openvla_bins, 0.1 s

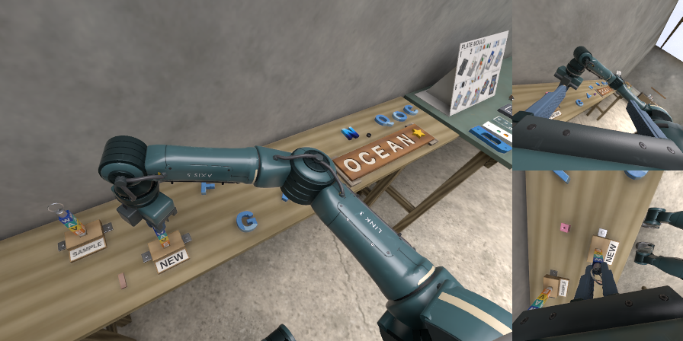R -217 117 531, -9 63 77, 84 46 -27, 14. L -245 175 210, 49 -60 63, 84 15 -52, 110. Base. Camera 632, 9 -63 -77

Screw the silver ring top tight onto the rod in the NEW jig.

128 128 128 128 128 129 21 128 128 128 128 128 128 255 128 128 128
